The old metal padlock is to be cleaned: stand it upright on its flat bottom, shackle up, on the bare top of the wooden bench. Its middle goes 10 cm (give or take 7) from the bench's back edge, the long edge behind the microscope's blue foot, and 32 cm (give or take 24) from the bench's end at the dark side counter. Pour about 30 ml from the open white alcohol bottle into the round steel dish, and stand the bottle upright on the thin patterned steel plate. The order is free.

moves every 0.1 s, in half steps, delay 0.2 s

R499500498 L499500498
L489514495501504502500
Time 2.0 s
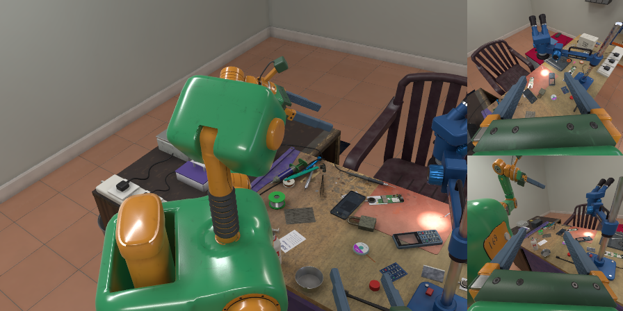C536 R540664386495510599597525502080e517702324 L540644484585550513515499401080e477660495

L477536493503512505500
L465556492502520507500
L456572487501524511500e482568484
L450582486502526513500e468574474
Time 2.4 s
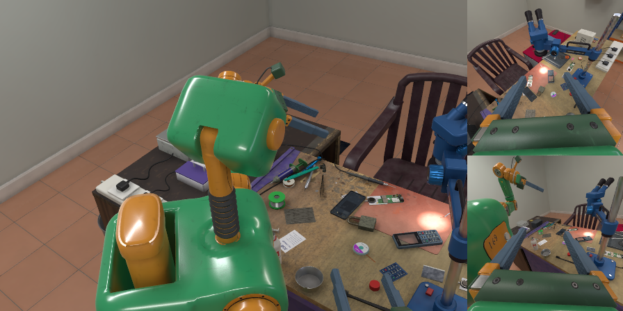C536 R540664386495510599597525502080e517702324 L537650483585552508510501400080e477664495

L448590485504528514500e451576461
L446596486504530516500e440572449
L444596486504530516500e437562438
L446596486504528516500e436548432
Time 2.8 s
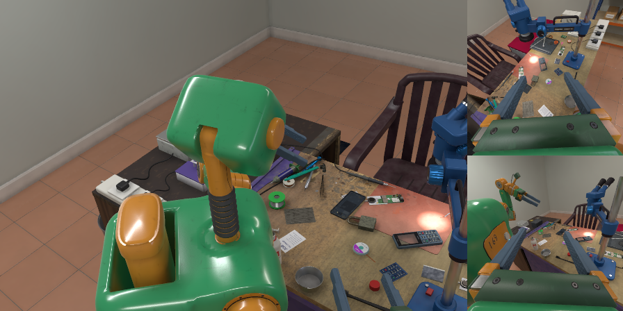C536 R540664386495510599597525502080e517702324 L527668481581559493489503401080e470681489

L448596487504528514500e437534428
L448594487504528514500e441520429
R498500499 L448596487504526514500e445506430
L451596490504526514500e449494438
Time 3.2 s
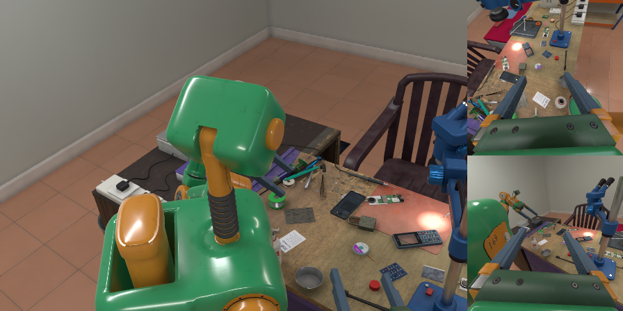C536 R540664386495510599597525502080e517702324 L516690478572566478468503405080e456693474

L451598490504526514500e453482447
L453594491504524514500e467486462
L455588491505522512500e481494472
L462574493505520510500e484490483
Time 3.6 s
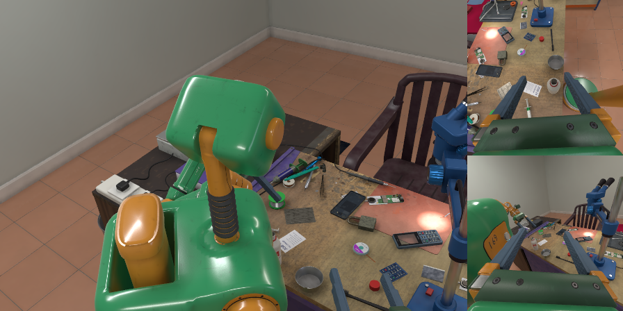C536 R540664386495510599597525502080e517702324 L505711476560572467450501413080e446693460

L468564495505516510500e488490490
L478544498504510507500
L492518500
L498502499501502502500
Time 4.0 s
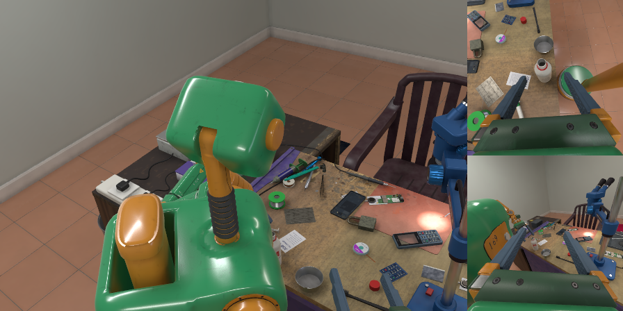C536 R540664386495510599597525502080e517702323 L498727475551577461439500421080e442692455

hold
L500500500
L507510496
L517524490
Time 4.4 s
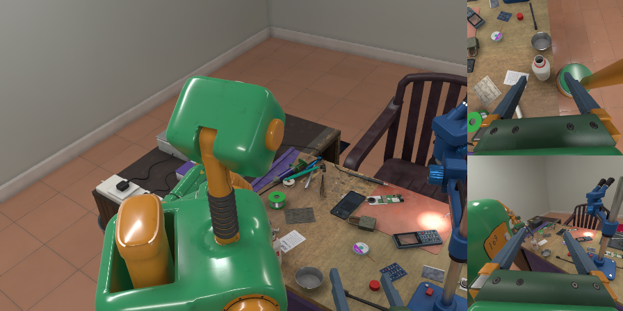C536 R540664386495510599597525502080e517702323 L497728475549578461438500422080e442691455

L527538487
L532548484
L532548482
L528542483
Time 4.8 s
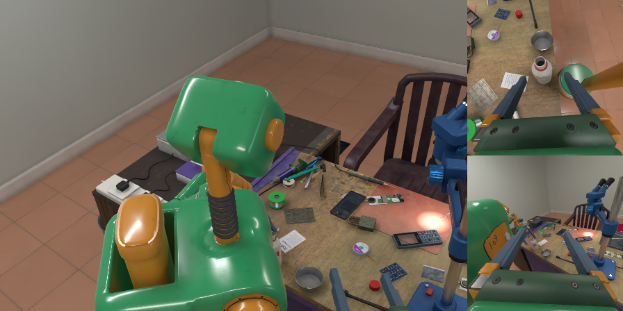C536 R540664386495510599597525502080e517702323 L502734473549578461438500422080e444694454

L518530487
L511520491
L505510495
hold
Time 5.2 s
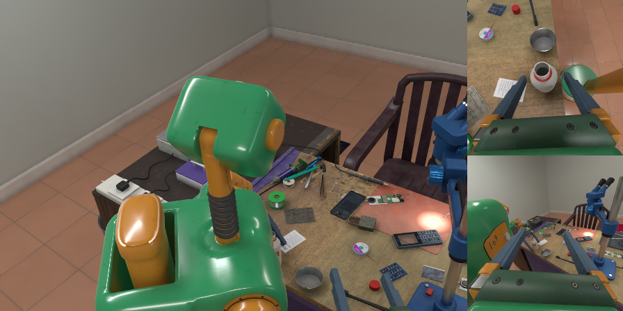C536 R540664386495510599597525502080e517702323 L507742470549578461438500422080e447698452

hold
L498500499501500498461
hold
hold
hold
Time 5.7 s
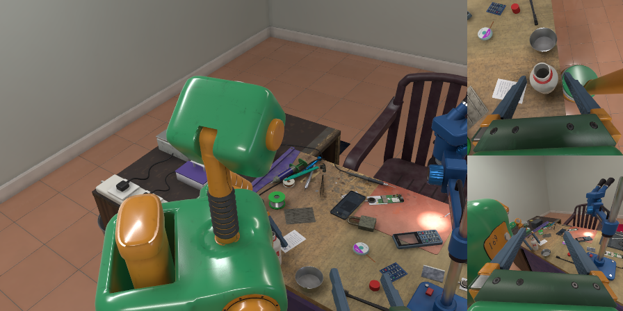C536 R540664386495510599597525502080e517702323 L507743469549578461438500422075e447699451

L500496500
L500486500
L500474500500500500496
L498464499
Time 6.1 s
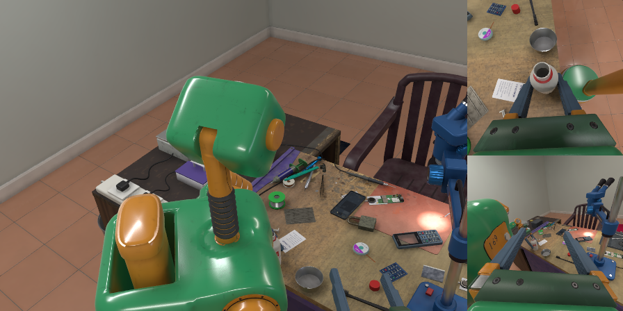C536 R540664386495510599597525502080e517702323 L507743469550578461438500422044e447698451

L499462498500500500500
L501464498
L500470500
L500484500
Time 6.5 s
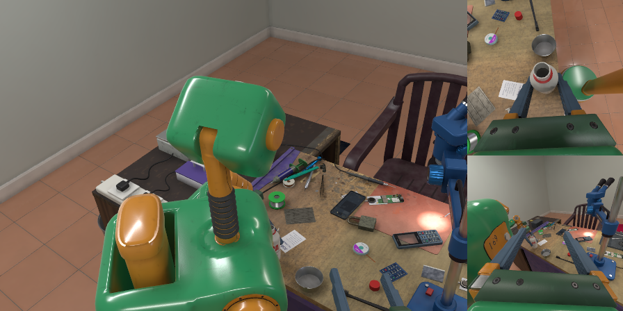C536 R540664386495510599597525502080e517702324 L507736469549578462438500421044e446697453

L500496500
hold
hold
L514500496504506499500
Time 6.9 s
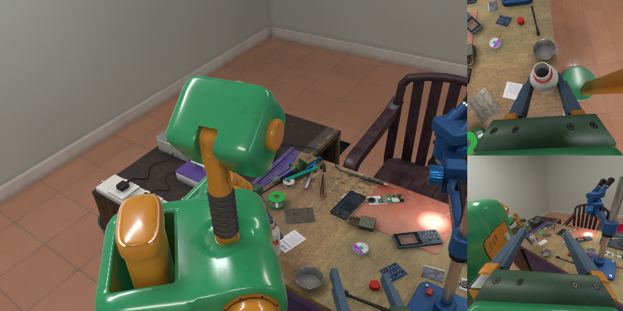C536 R540664386495510599597525502080e517702324 L507732469549578461438500421044e445696454

L529500492511514499500
L541500489515520500500
L547500489515524498500e530514532
L549500489518526495500
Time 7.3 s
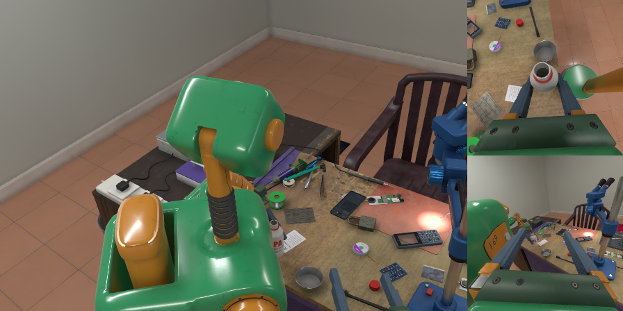C536 R540664386495510599597525502080e517702323 L510732469548579462434503425044e447696456

L551500490521526493500
L551502490523528492500
L548502491523526492500
L544502492524526490500
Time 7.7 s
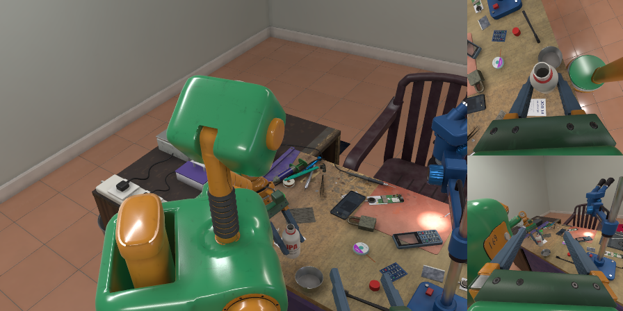C536 R540664386495510599597525502080e517702324 L521732466542584464421513440044e454699464

L541502493524526488500
L538504492522526488500
L535506493523524486500
L533506495523524484500
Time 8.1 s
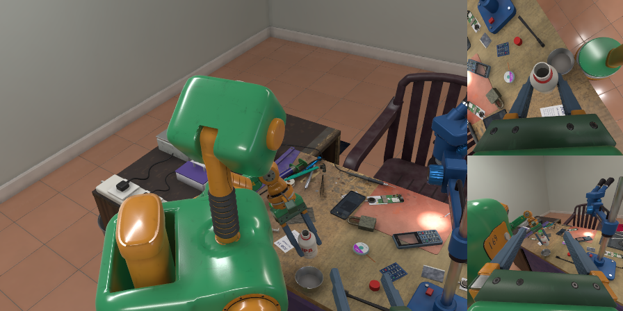C536 R540664386495510599597525502080e517702324 L531733465540587472413527460044e460699470

L531506494523524484500
L526508495521524483500
L522508496521524483500
L518508497520522481500
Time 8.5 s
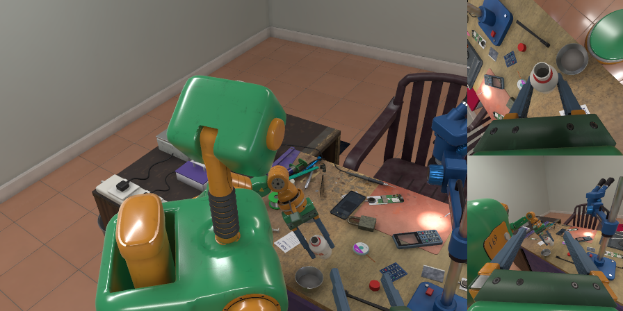C536 R540664386495510599597525502080e517702324 L539735464544587479411541483044e464699472

L515506498520522481500
L513506499521522479500
L511508499521520479500
L510510501519516476500
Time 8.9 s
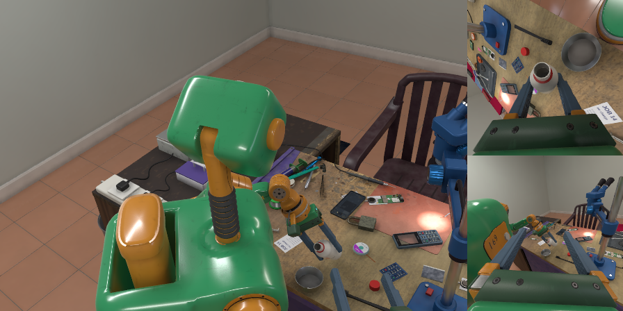C536 R540664386495510599597525502080e517702324 L543737463551584484415553502044e462700471

L508510502519512476500
L507512504520508474500
L507512506520504473500
L505510505520500474500
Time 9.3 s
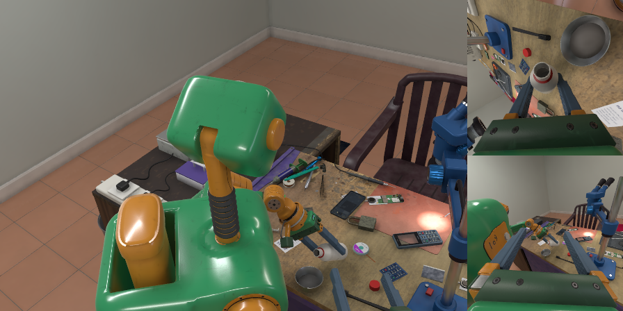C536 R540664386495510599597525502080e517702324 L546739463564576489428565525044e457699466

L503508505519500476500
L503506503517500478500
L501504502513498483500
hold
